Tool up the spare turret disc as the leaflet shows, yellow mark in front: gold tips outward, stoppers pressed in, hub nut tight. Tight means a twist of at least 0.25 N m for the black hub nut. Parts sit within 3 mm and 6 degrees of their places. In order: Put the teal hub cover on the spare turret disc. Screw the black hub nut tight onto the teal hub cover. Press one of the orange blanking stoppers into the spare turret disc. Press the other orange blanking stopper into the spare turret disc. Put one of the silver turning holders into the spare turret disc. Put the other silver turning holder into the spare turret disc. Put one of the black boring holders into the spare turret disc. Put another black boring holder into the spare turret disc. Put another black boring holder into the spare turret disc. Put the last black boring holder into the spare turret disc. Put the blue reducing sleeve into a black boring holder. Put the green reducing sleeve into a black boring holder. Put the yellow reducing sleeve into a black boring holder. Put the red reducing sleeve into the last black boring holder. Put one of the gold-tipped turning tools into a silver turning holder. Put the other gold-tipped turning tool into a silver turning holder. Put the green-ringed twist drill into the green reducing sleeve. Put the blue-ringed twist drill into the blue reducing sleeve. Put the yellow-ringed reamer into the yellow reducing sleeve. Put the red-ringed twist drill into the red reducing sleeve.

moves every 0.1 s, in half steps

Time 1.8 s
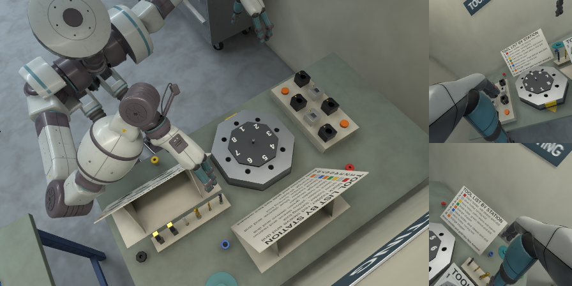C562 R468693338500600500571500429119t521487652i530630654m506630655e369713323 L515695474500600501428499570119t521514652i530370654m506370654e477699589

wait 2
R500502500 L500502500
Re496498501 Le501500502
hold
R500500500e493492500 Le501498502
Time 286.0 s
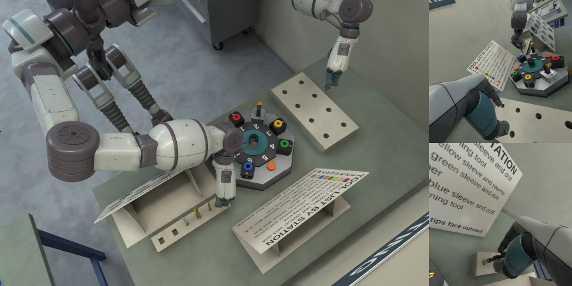C562 R484759336475597494503494400006t521538653i524575655m509555593e400654334 L588728439500600500525500597024t522473653i522411655m508446592e524691544

Rt500504500i501494500
Rt500504500i501494500
Rt500504500i501494500
Rt500501500i500497499
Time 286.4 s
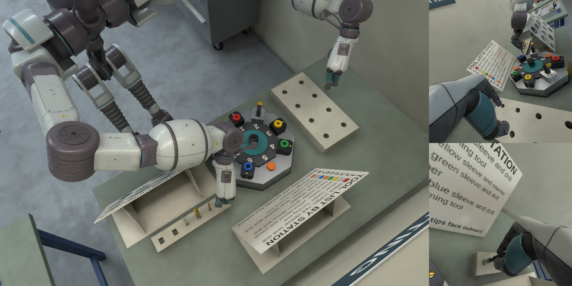C562 R484759336475597494503494400001t521541653i524570656m509555593e400654334 L588728439500600500525500597024t522473653i522411655m508446592e524691544

Rt501505498i501494497m500500498
Rt501508497i501491496m500499496
R500498500t501509497
R500482500m500500496
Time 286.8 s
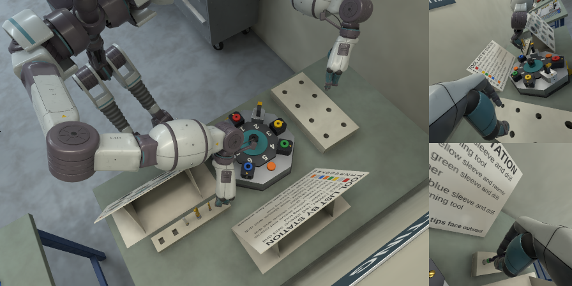C562 R484759336475597494503495400000t521542653i524569655m509554589e400654334 L588729439500600500525500597024t522473653i522411655m508446592e524691544

R500464500m500500496
R501448502m500500496
R507442503500498500500m500500496e495468503
R528450513500492500500e512470514
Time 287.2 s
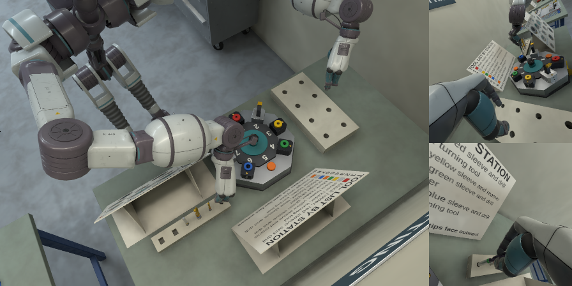C562 R484750336475597494504494400000t521542653i524569655m509554584e398649334 L588728439500600500525500597024t522473653i522411655m508446592e524691544

R551462521500486500500m500500496e526482521
R574472532500478500500e540486531
R591472538502474499500m500501497e550488539
R595472545501472497500
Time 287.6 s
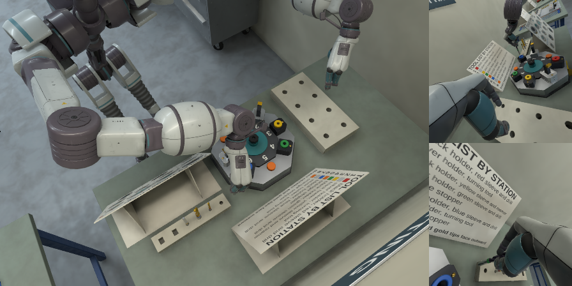C562 R499742342476597491518495402000t521542653i524569655m509555580e406645340 L588728439500600500525500597024t522473653i522411655m508446592e524691544

R594474547501470497500
R593472553501470497500e548494543
R589472561499470498500e548492547
R581474571499470498500e546492546
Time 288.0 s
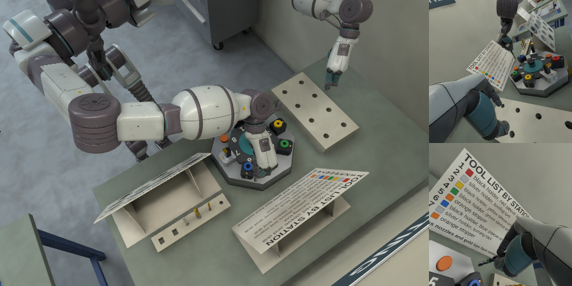C562 R519737353479597486539495408000t521542653i524569655m509555580e417645349 L588729439500600500525500597024t522473653i522411655m508446592e524691543

R577472576501470497500e540492545
R569474581499470498500e540494545
R564470585499470498500e535496541
R559476591499470498500e533528531 Le498504501
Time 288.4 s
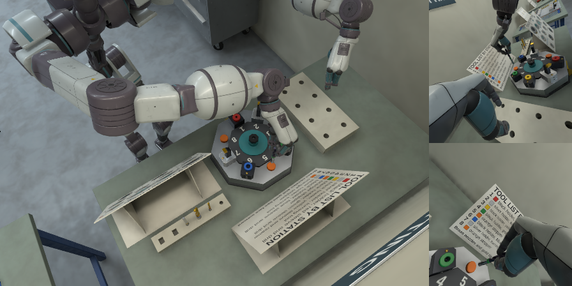C562 R534731370482597482558495419000t521542653i524569655m509555580e426644359 L588729439500600500525500597024t522473653i522411655m508446592e524691544

R557474585499472498500e528556517
R546484572500478500500e526568514
R534498554500482500500e521568510
R521512532499488498500e516562506
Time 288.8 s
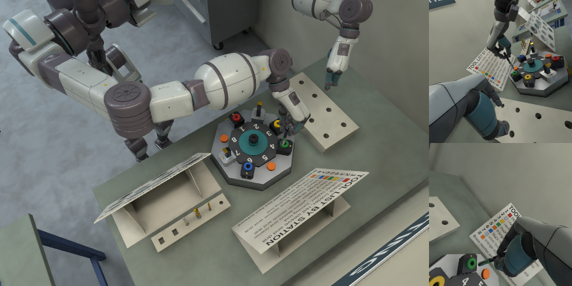C562 R545727386485597478571495430000t521542653i524569655m509555580e432656363 L588729439500600500525500597024t522473653i522411655m508446592e524691543

R510522515e507556500
R503518505e504538499
Re502514499
Le501492502
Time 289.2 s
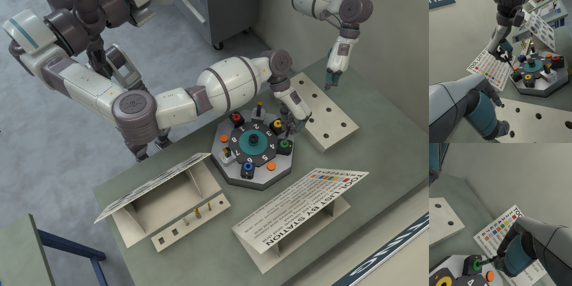C562 R546730387486597478572494431000t521542653i524569655m509555580e433664363 L588728439500600500525500597024t522473653i522411655m508446592e524691543

hold
hold
hold
hold
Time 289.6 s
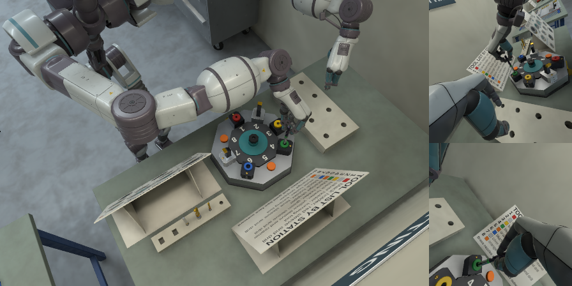C562 R546730388486597478572494431000t521542653i524569655m509555580e433664363 L588728439500600500525500597024t522473653i522411655m508446592e524690544

hold
hold
Rt502509498m500501499
hold
hold
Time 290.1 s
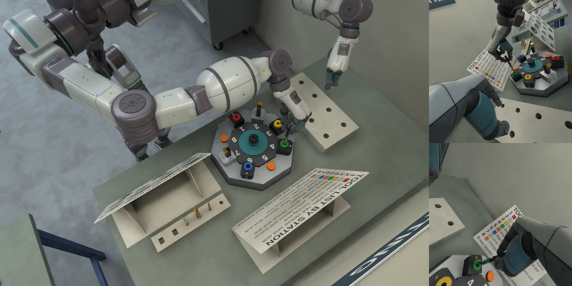C562 R546730388486597478572494431000t521542653i524569655m509556579e433664363 L588728439500600500525500597024t522473653i522411655m508446592e524690544

R500502500e499508498
R502504499501498502500e502520499
R502504499e502524499
R502504499e503524501
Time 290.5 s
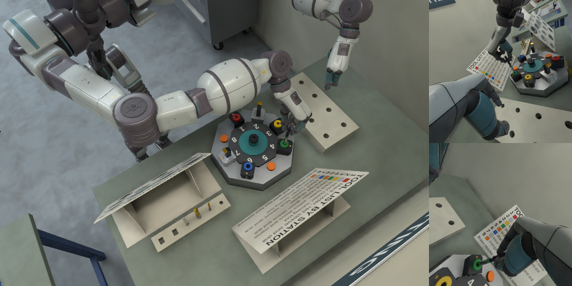C562 R546731387486597478573495432000t521542653i524569655m509556579e433667363 L588729439500600500525500597024t522473653i522411655m508446592e524690544

R501506502e499524498
R498508501e503526501
R498510501e499528498
R500510500e500524500
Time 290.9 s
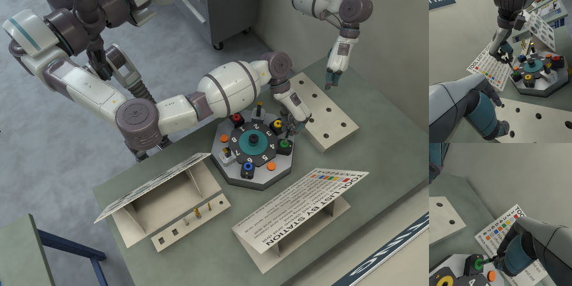C562 R546733388486597478573495432000t521542653i524569655m509556579e432672362 L588728439500600500525500597024t522473653i522411655m508446592e524690544

Re501516502
hold
hold
hold
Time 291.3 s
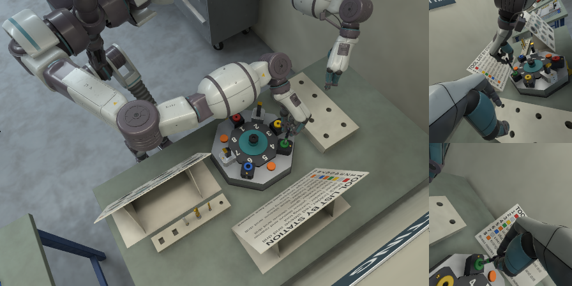C562 R546733388486597478573495432000t521542653i524569655m509556579e432675362 L588728439500600500525500597024t522473653i522411655m508446592e524690544

R500512500498500501500
R500524500
R501538502
R500542500
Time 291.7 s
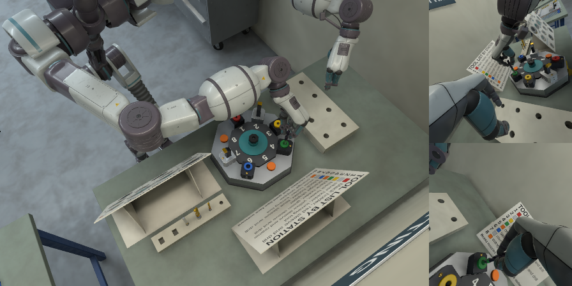C562 R546739388485596478573495432000t521542653i524569655m509556579e433677363 L588728439500600500525500597024t522473653i522411655m508446592e524690544

R500536500
R500522500499500498500
R500512500
hold
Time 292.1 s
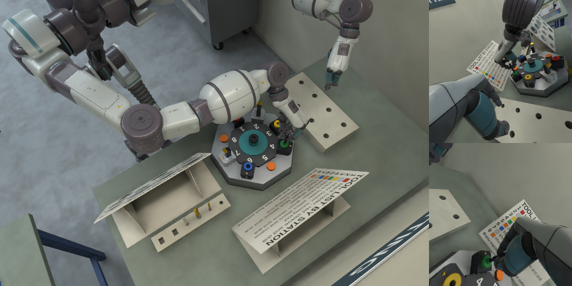C562 R546744388486596477573494432000t521542653i524569655m509556579e433681363 L588728439500600500525500597024t522473653i522411655m508446592e524690544

R500500500
hold
Rt501507498i501494498
Rt500502499i500498499
Rt500499500i500501500
hold
Rt500499500i500501500
hold
Rt500497500i499503500
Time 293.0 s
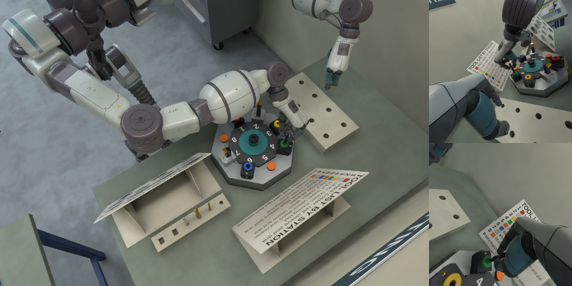C562 R546744388486596477573494432003t521540653i524571655m509556579e433681363 L588728439500600500525500597024t522473653i522411655m508446592e524690544

Rt501493500i499509500m500498503
Rm500499505
Rt500497500m500499509
Rt500501500m500501506
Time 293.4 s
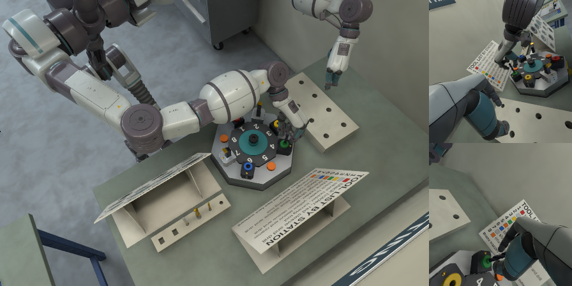C562 R546744388486596477573494432013t522534653i523580655m509555584e433681363 L588728439500600500525500597024t522473653i522411655m508446592e524690544

Rm500500503
R500498500t500499500i500502500m500500503
R500484500m500500503e501484497
R500468500e499476496
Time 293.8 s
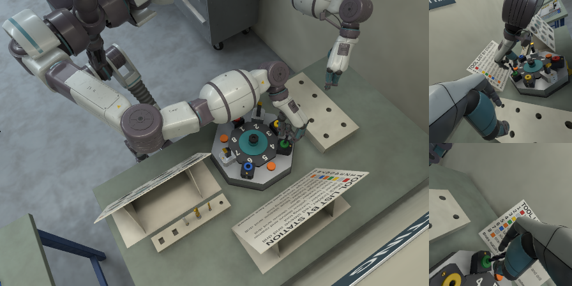C562 R546743388486596477573494432014t522534653i523582655m509555589e433679363 L588729439500600500525500597024t522473653i522411655m508446592e524690544

R498448501m500500503e501470497
R496438498e497468495
R486450490502506499500e492474488
R474470479502512499500
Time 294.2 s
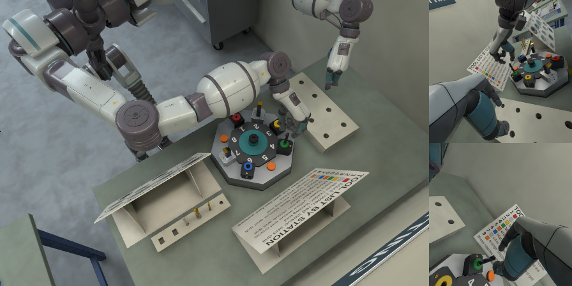C562 R545731387486596478572494431015t521534653i523582655m509555592e432673361 L588728439500600500525500597024t522473653i522411655m508446592e524690544

R457490464502520499500
R439502449503528498500
R428510440503532498500e458510451
R423510436502534499500e456508452
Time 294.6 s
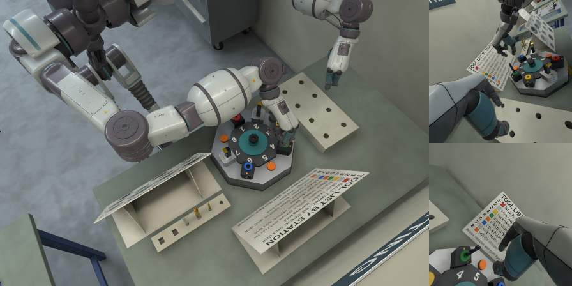C562 R533731378485597482558494419015t521534653i523582655m509555592e424675353 L588729439500600500525500597024t522473653i522411655m508446592e524690544

R422508437502536499500e455510455
R423512439503538501500e454494456
R423512439503538501500e456458460
R422510437501536502500e454446461
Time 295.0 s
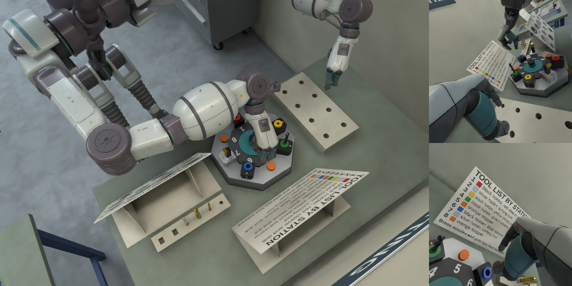C562 R516733365483598488534495406015t521534653i523582655m509555592e414672343 L588729439500600500525500597024t522473653i522411655m508446592e524690544

R422508437501536502500e456438467
R420510435502538503500e457436471
R422508434502538503500e459420479
R422510437502536503500e464418486
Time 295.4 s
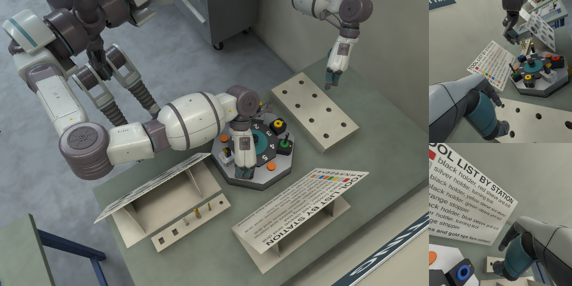C562 R499736351480598494508496400015t521534653i523582655m509555592e405659336 L588729439500600500525500597024t522473653i522411655m508446592e524690544

R422508437501536504500e463426488
R420508435501538504500e461450485
R423508436501538504500e458458485
R420510435501536504500e459474482
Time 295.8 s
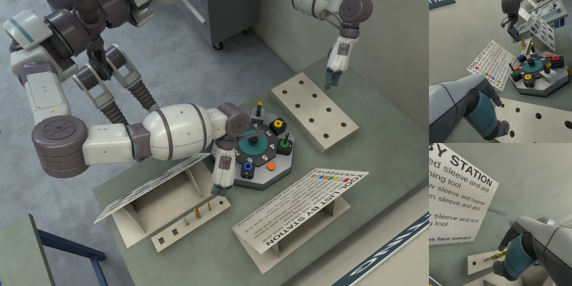C562 R482737338478598500482496402015t521534653i523582655m509555592e396647333 L588729439500600500525500597024t522473653i522411655m508446592e524691544

R423508436501536504500e456492477
R424512438500534507500e456510474
R437514449500530507500e464514479
R452518460501522504500e473510485
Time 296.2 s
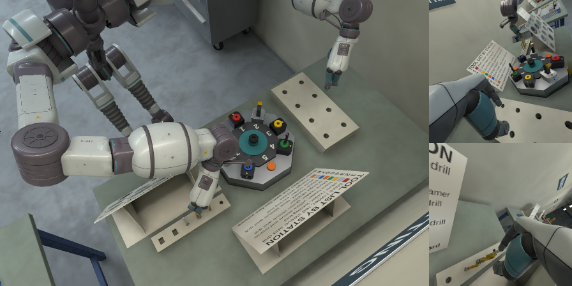C562 R467739326476597506458495409015t521534653i523582655m509555592e386647328 L588728439500600500525500597024t522473653i522411655m508446592e524690544

R472524476499514503500e486516490
R488526489e499518496
R496520498499502503500e504512499
hold
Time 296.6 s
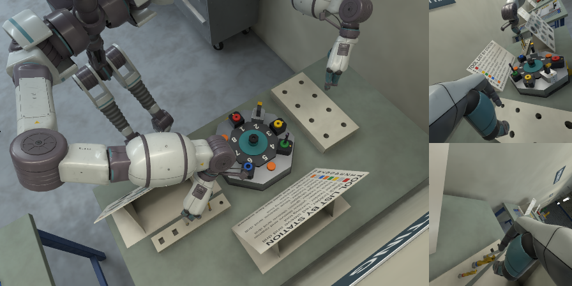C562 R462744323474596508453494412015t521534653i523582655m509555592e385650326 L588729439500600500525500597024t522473653i522411655m508446592e524690544

hold
hold
hold
hold
hold
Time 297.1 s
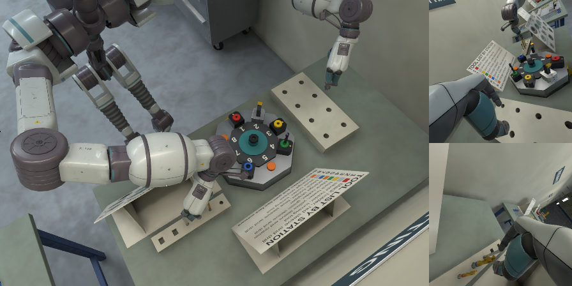C562 R462744323474596508453494412015t521534653i523582655m509555592e385650327 L588728439500600500525500597024t522473653i522411655m508446592e524690544

R499516498
R498532497
R498546497
R499548498
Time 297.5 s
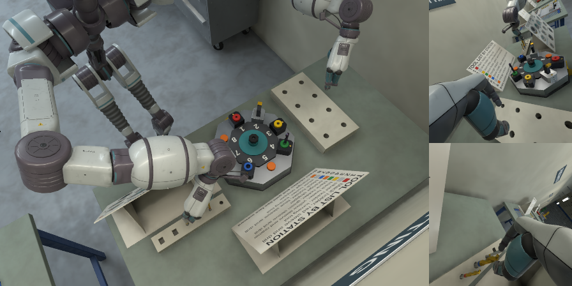C562 R462750322474596507453494412015t521534653i523582655m509555592e386653326 L588728439500600500525500597024t522473653i522411655m508446592e524690544

R498542501e507520500
R501528502e507506503
R501514502e504502502
Re500502500
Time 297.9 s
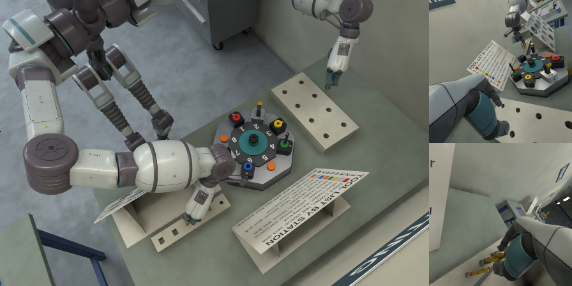C562 R462756323474596508453494412015t521534653i523582655m509555592e387656327 L588728439500600500525500597024t522473653i522411655m508446592e524690544

hold
hold
hold
hold
Rt500503500i500497500
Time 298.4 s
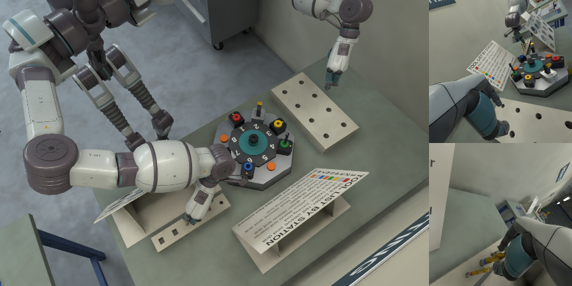C562 R462757323474596507453494412015t521534653i523582655m509555592e387656326 L588728439500600500525500597024t522473653i522411655m508446592e524690544

Rt500504500i500495500
Ri500495500
Rt500503500i501495500
Rt500503500i501495500
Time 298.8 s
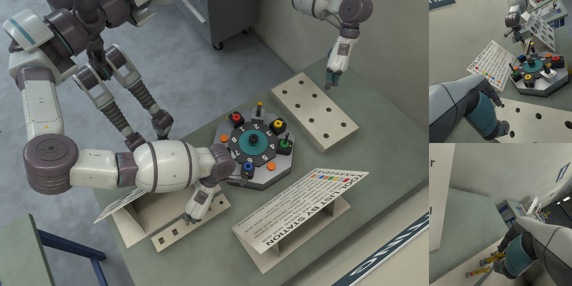C562 R462757323474596507453494412008t522538653i524577655m509555592e387656326 L588728439500600500525500597024t522473653i522411655m508446592e524690544

Rt500503500i501495500
Rt499503500i500495500
Rt499500500i500499500
Rt500503499i500496498m500499499
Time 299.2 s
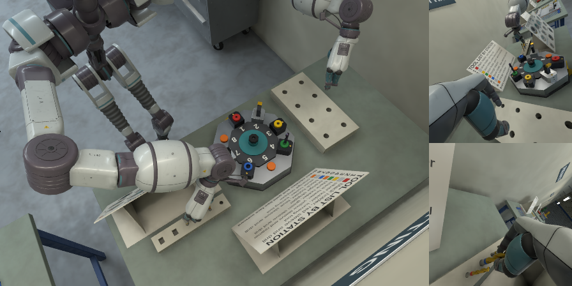C562 R462757323474596507453494412005t521539653i524573655m509555592e387656326 L588728439500600500525500597024t522473653i522411655m508446592e524690544

Rt501507498i501493497m500499496
Rt501509497i501492497
Rt501508498m500500496
R500498500500498500500t501508498i501492498m500500496
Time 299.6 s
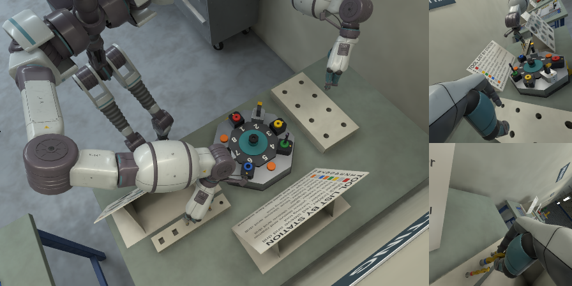C562 R462757323474596507453494412003t521540653i524572654m509554587e387656326 L588728439500600500525500597024t522473653i522411655m508446592e524690544

Rm500500496
Rm500500496
hold
Rm500500496
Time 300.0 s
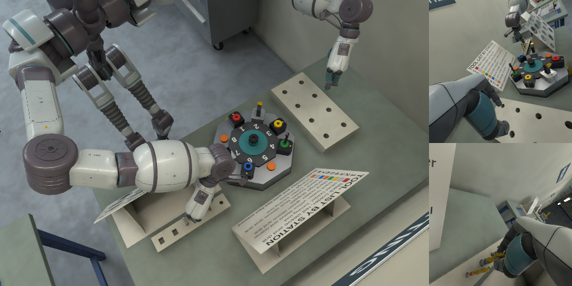C562 R462757323474596507453494412003t522540653i524572655m509554583e387656326 L588728439500600500525500597024t522473653i522411655m508446592e524690544

R500496500
R500484500
R500468500m500501498
R501452502
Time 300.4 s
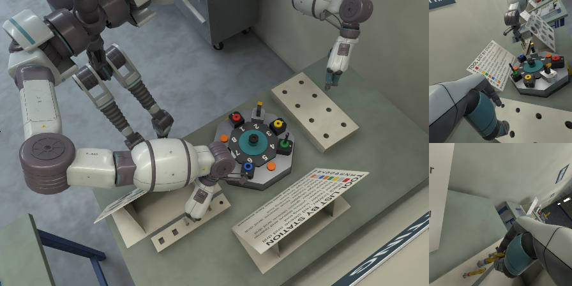C562 R462752323474596507453494412003t522540653i524572655m509555580e386654326 L588728439500600500525500597024t522473653i522411655m508446592e524690544

R506444501500498500500
R522448500500492500500e506470508
R542462501501486497500e516474513
R567470503501478497500e533480521
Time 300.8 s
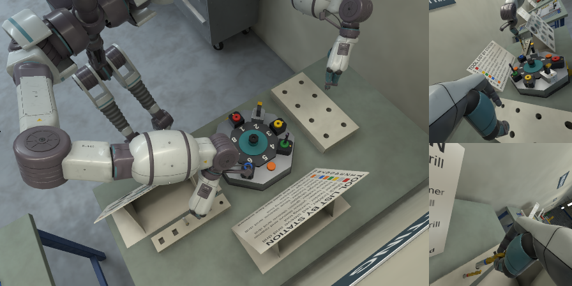C562 R468743323475597506460495408003t522540653i524572655m509555579e387649328 L588728439500600500525500597024t522473653i522411655m508446592e524690544

R584476504501470497500e544486526
R594476504498466497500
R595472506498464497500
R588474516499464496500
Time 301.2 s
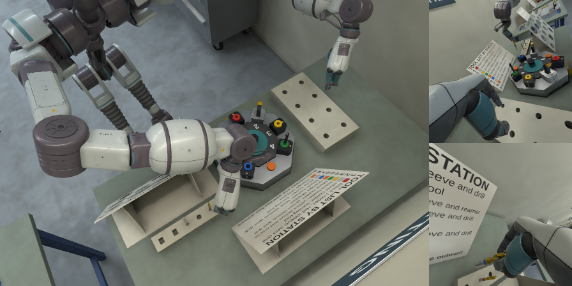C562 R488737323475597499484495401003t522540653i524572655m509555579e397647334 L588729439500600500525500597024t522473653i522411655m508446592e524690544

R579474524499464496500e533488524
R568476536498464497500e528480524
R558476547499466498500e522480522
R547472560499466498500e517480518
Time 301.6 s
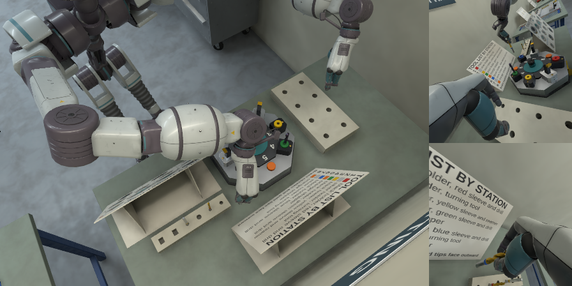C562 R502732331477597493510495401003t522540653i524572655m509555579e404644339 L588728439500600500525500597024t522473653i522411655m508446592e524691544

R536476572499464498500e509480513
R525476584500464500500e507474514
R518474591500466500500e507474514
R515474594498466501500e508474516
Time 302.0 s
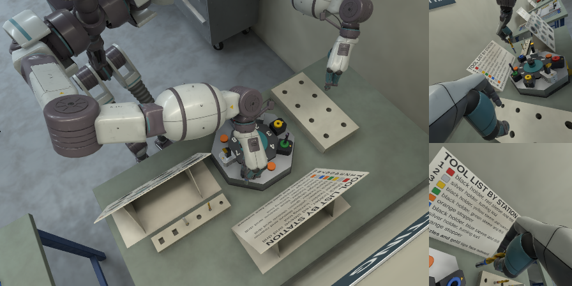C562 R508727349479597486535494406003t522540653i524572655m509555579e406639342 L588728439500600500525500597024t522473653i522411655m508446592e524691544

R511478591499468503500e509474518
R508488577499474503500e511482517
R507496558501480502500e512490514
R504512531501488502500
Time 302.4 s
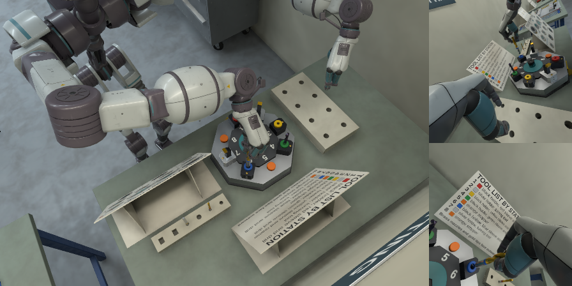C562 R510725364481596482552494414003t522540653i524572655m509555579e409635346 L588729439500600500525500597024t522473653i522411655m508446592e524691544

R502518513
R499516503
hold
hold
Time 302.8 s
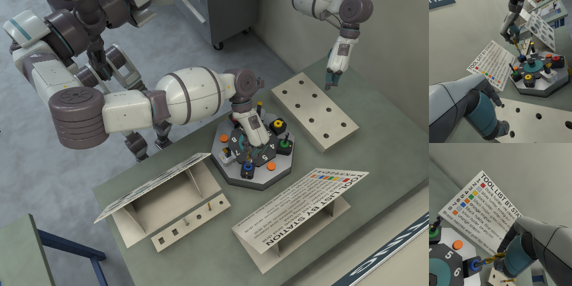C562 R510728365480596482552495415003t522540653i524572655m509555579e410636346 L588729439500600500525500597024t522473653i522411655m508446592e524691544

hold
hold
hold
hold
